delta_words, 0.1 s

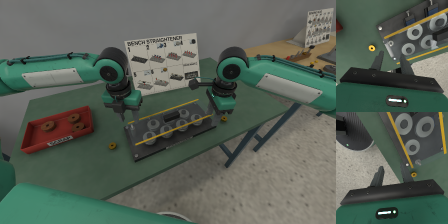R 164 381 337, -1 100 0, -12 0 99, 44. L -141 378 327, 0 100 0, 99 0 -14, 44. Camera 526, 0 72 69, 100 0 0

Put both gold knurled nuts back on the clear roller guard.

R right 39 down 6 away 38 ccw 18 tipright 1 L left 46 down 19 near 17 ccw 17
